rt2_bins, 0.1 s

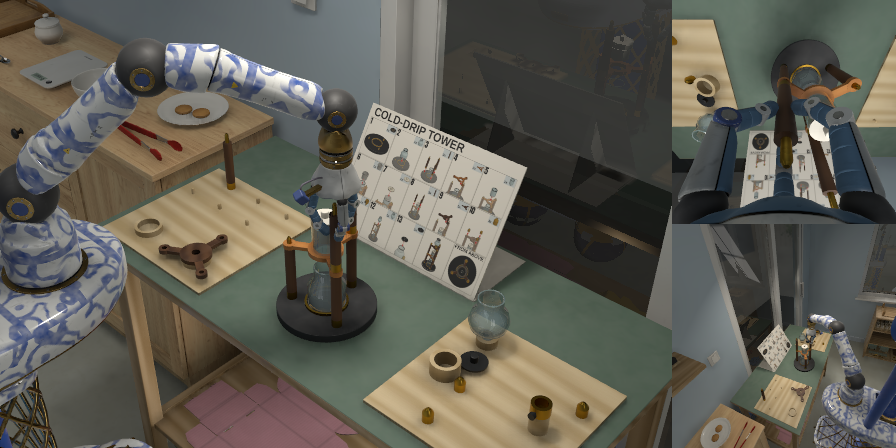R 458 -381 254, -1 1 -100, 50 87 1, 16, tips 0 -15 146, 15 9 146, -13 7 146. Base. Camera -555 -1373 1256, 59 57 -57, 69 -72 -1

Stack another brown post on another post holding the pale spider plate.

0 128 128 128 128 128 128 255 128 122 131 137 133 134 119 133 133 128 128 128
